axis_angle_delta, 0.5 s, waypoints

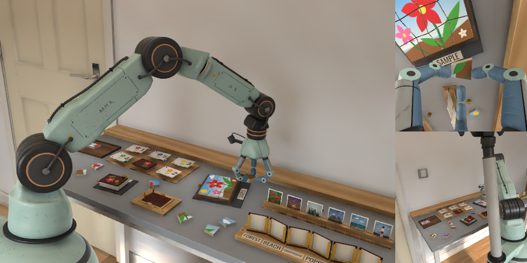R 463 -350 851, 1 0 -100, 75 -66 1, 36, tips 0 -27 133, 23 15 133, -20 12 131. Base. Camera -587 -695 1427, 83 43 -36, 47 -88 3

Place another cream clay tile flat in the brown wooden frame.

position: -0.7 14.0 0.0; rotation: 0.00 0.00 1.00 38.8; gripper: 2.1; thumb: 0.0 0.3 -0.1; index: -0.3 -0.4 -0.2; middle: 0.0 0.0 0.0
base: 0.0 0.0 0.0
